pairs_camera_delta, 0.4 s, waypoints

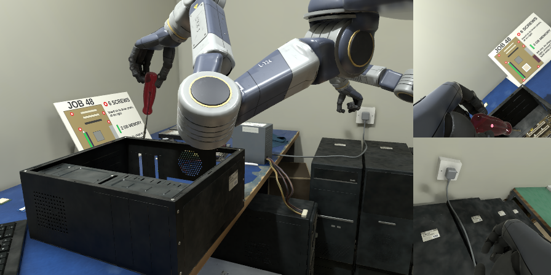R 606 -103 1413, -1 93 37, 97 -7 22, 8, tips 18 31 106, 18 63 108, 7 43 74, -10 40 66, -22 39 60. L -134 -143 808, -23 91 36, 80 38 -46, 23, tips 15 -28 124, 20 -66 124, 4 -67 125, -13 -62 121, -28 -65 109. Base. Camera 411, -2 -97 -24

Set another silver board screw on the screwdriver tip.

R: position x=+0 y=+2 z=+4 rotation rx=-0.1 ry=+0.0 rz=+0.0 grip=+1 thumb thumb_x=+0 thumb_y=+0 thumb_z=+0 index index_x=-1 index_y=+0 index_z=+0 middle middle_x=-1 middle_y=+0 middle_z=+0 ring ring_x=+0 ring_y=+0 ring_z=-1 little little_x=+0 little_y=+0 little_z=+0 | L: position x=-1 y=+0 z=+4 rotation rx=-0.1 ry=+0.1 rz=+0.0 grip=-15 thumb thumb_x=+3 thumb_y=-39 thumb_z=-18 index index_x=+0 index_y=+24 index_z=-9 middle middle_x=+2 middle_y=+13 middle_z=-5 ring ring_x=+0 ring_y=+0 ring_z=+0 little little_x=+0 little_y=-1 little_z=+0 | base forward=-1 left=-1 turn_left=+2.6
